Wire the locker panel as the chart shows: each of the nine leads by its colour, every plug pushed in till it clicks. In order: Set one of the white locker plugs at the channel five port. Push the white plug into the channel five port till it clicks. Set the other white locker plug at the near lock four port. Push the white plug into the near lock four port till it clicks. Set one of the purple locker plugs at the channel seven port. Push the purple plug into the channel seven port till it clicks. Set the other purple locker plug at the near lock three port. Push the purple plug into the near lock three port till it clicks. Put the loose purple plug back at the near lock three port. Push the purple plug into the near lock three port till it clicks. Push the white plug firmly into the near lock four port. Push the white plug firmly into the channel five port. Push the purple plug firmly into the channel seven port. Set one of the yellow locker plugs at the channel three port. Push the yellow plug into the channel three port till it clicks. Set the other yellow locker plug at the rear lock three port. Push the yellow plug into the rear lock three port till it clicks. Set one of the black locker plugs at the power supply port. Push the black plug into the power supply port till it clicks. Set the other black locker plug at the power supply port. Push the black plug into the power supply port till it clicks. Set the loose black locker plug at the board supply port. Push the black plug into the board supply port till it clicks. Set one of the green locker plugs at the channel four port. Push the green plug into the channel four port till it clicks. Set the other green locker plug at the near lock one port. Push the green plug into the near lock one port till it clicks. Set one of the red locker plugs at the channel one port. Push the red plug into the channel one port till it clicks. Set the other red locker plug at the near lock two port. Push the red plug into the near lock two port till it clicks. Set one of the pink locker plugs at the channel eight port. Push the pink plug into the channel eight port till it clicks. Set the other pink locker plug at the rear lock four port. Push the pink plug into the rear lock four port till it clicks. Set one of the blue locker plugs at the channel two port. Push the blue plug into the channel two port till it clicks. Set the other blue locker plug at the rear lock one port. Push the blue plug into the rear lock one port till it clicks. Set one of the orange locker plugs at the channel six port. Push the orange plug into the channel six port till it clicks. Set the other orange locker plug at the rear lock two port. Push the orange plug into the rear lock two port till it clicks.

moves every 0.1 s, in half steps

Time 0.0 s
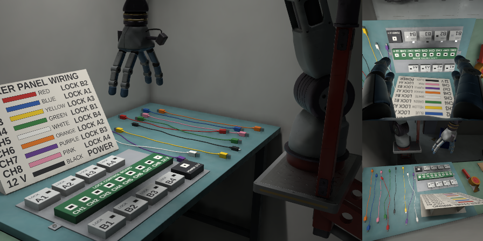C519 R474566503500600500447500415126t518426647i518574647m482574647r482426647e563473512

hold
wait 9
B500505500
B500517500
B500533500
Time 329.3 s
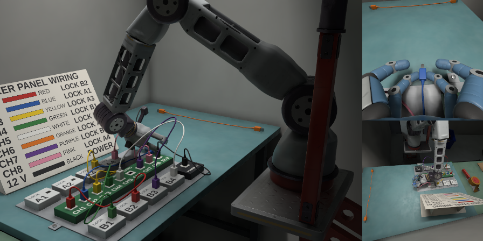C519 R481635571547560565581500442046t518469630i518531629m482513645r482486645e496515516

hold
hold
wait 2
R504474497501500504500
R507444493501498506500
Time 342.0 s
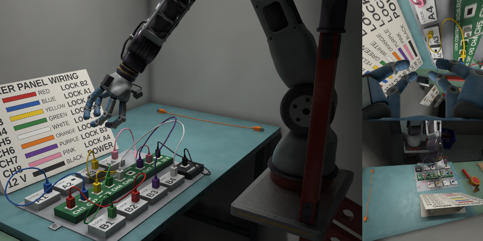C519 R444597526444583490558530424046t518470630i518531629m482519647r482481647e538478506

R579484592544516500500
R577490588548510497500
R559494564540506494500
R538500541527504492500
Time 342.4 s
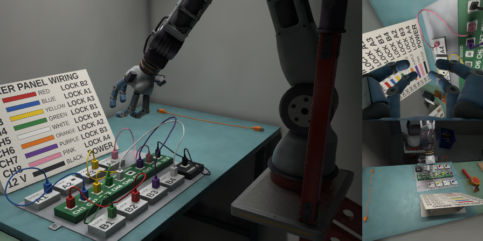C519 R458594542446582517553549431046t518470630i518531629m482519647r482481647e550473503

R524502531522502495500
R524502529522500495500
R528500528519500493500
R530500530519502493500
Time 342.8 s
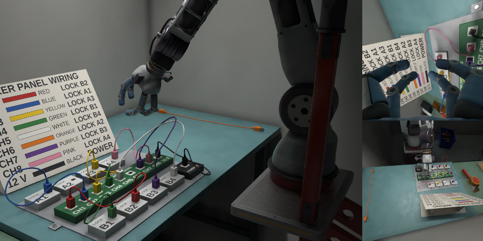C519 R465594550449581531556558440046t518470630i518531629m482519647r482481647e552472502

R547498548531506488500
R570500569543508478500
R584502579546516471500
R588504579542526468500
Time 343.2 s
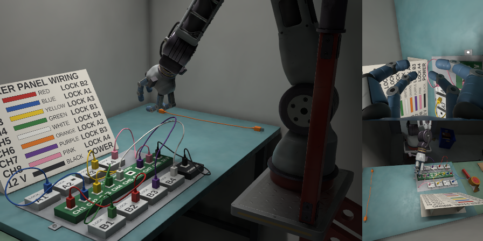C519 R480594565466574558561564453046t518470630i518531629m482519647r482481647e553472502

R583506575536534467500
R580508570529538464500
R574508564523540462500
R571510561519542461500
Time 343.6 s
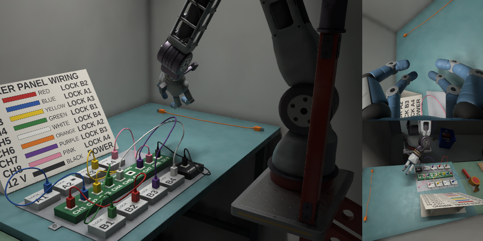C519 R498595580503565576564557448046t518470630i518531629m482519647r482481647e545475507

R569512559513544460500
R565512558509544460500
R562514556505546463500
R562516554501548465500
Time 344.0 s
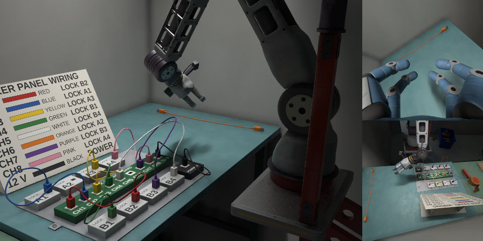C519 R514597592545555571558542431046t518470630i518531629m482519647r482481647e533483518

R562518554496550468500
R562518554494552473500
R564520556491552477500
R564520556487552480500
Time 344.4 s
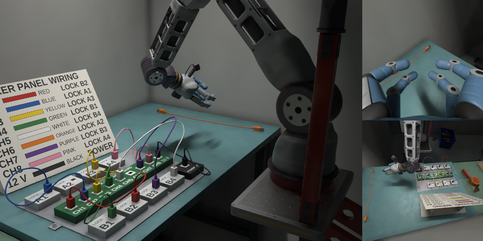C519 R529601603577547544534527410046t518470630i518531629m482519647r482481647e525496535

R566522555486554484500
R569524557486554488500
R571526559485554494500
R573530559482554499500
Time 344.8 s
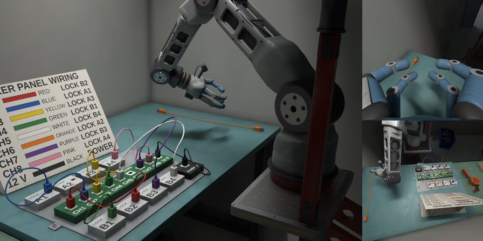C519 R544606615590544503496514401046t518470630i518531629m482519647r482481647e527511555

R579536562482554502500
R583542563482554504500
R586552567485550508500
R584564567489546512500
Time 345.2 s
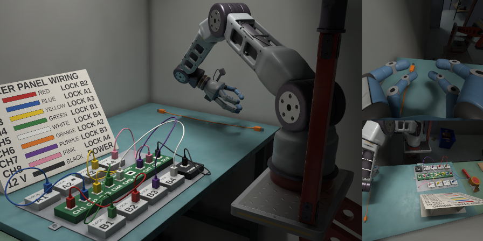C519 R561616627581546463458501409046t518470630i518531629m482519647r482481647e539531577

R566562555497532510500
R542552541505516505500
R519530522506506501500
hold
